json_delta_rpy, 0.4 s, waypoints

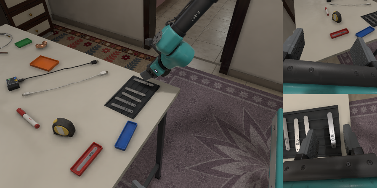R 678 -184 75, 69 -6 -72, -9 -100 0, 51. L 512 382 220, 89 -44 -12, -45 -84 -30, 94. Camera 389 517 694, 30 -65 -70, -92 -40 -2

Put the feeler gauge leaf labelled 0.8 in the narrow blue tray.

{"right": {"position": {"x": 0.0, "y": -0.1, "z": -50.3}, "rotation": {"roll": 0.0, "pitch": 0.0, "yaw": 0.1}, "grip": 0.27}, "left": {"position": {"x": 0.0, "y": 0.1, "z": 0.0}}}
